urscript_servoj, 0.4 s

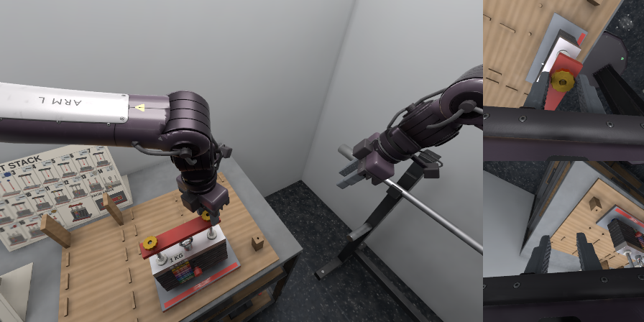R joints 87 78 -72 112 -82 13 66, 469 -295 355, 22 33 -92, -87 49 -3, 34. L joints 116 23 -111 111 -72 19 135, 417 55 306, 0 0 -100, -67 -74 0, 37. Torso joints 834. Base. Camera 137 -8 758, 71 -5 -70, -7 -100 0
servoj([1.5246, 1.3530, -1.2646, 1.9508, -1.4288, 0.2345, 1.1581]) # right
rq_move(176) # right
servoj([2.0327, 0.3968, -1.9320, 1.9420, -1.2527, 0.3342, 2.3584]) # left
rq_move(169) # left
set_torso([0.834])
set_base([0.000, 0.000, 0.0000])

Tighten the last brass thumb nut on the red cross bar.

servoj([1.5246, 1.3541, -1.2644, 1.9514, -1.4286, 0.2350, 1.1576]) # right
servoj([2.0312, 0.3941, -1.9285, 1.9390, -1.2590, 0.3349, 2.3750]) # left
rq_move(254) # left
set_base([0.000, 0.000, 0.0002])
